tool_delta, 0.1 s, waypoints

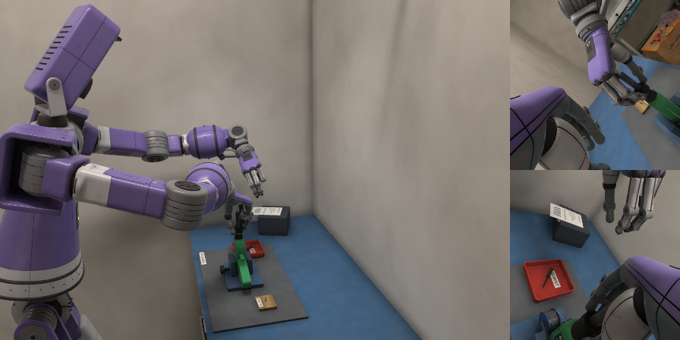R -77 598 1349, 0 100 -1, 65 1 76, 29, tips 14 24 124, 24 68 125, 6 68 125, -10 42 58. L -12 536 1488, 35 90 -24, -8 28 96, 23, tips 15 -28 124, 23 -66 126, 7 -66 125, -10 -40 66. Base. Camera 771, -1 29 96, 100 4 0

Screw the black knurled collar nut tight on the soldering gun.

R500501499499501439501t501500500i500501500m500501501r500499507 L500500500500500500501t500501500i500500500m500500500r500500500 B500500500
